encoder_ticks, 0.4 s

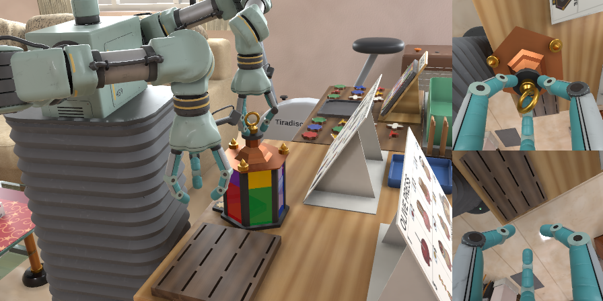R joints 125 67 -120 113 -111 106 -104, 416 -381 1020, 0 0 -100, 39 -92 0, 44, tips 0 -30 147, 26 15 147, -26 15 147. L joints 110 9 -103 98 -100 93 66, 443 -30 1010, 0 0 -100, 99 16 0, 36, tips 0 26 147, 23 -13 146, -22 -13 147. Torso joints 357. Base. Camera 664 -1075 1412, -25 88 -40, 97 24 -6
3471,2810,679,3332,789,3252,863,44,0,-30,147,26,15,147,-26,15,147,3296,2146,873,3162,916,3105,2802,36,0,26,147,23,-13,146,-22,-13,147,357,0,0,2048

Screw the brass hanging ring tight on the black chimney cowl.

3471,2810,679,3332,788,3252,862,45,0,-29,147,26,15,147,-26,15,147,3268,2151,904,3161,874,3143,3489,26,0,21,147,19,-11,146,-18,-10,147,357,0,0,2048
